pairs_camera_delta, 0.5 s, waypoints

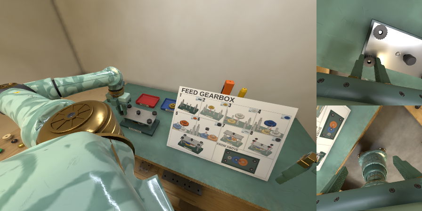R 295 188 203, 0 78 63, 47 55 -69, 110. L -197 36 633, 0 78 63, 96 18 -22, 25. Base. Head 62 39. Camera 523, 0 -78 -63

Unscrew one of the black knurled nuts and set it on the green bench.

R: position x=+0 y=+0 z=+0 | L: position x=-1 y=-1 z=+0 rotation rx=-0.1 ry=-23.9 rz=-19.2 grip=-25 | base forward=+0 left=+0 turn_left=+0.0
